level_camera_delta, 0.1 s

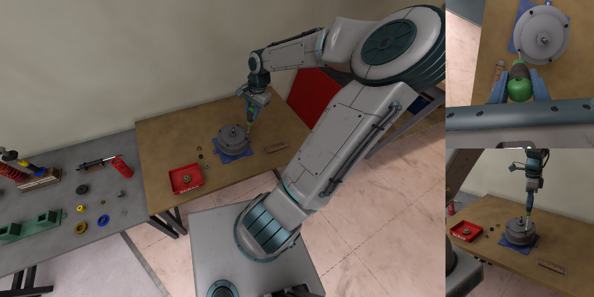R 120 518 533, -2 100 -1, -70 -1 71, 31. Base. Head -12 55. Camera 797, 0 82 57, 100 0 0

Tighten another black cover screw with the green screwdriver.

R500500500500437500491 B500500500 E500500
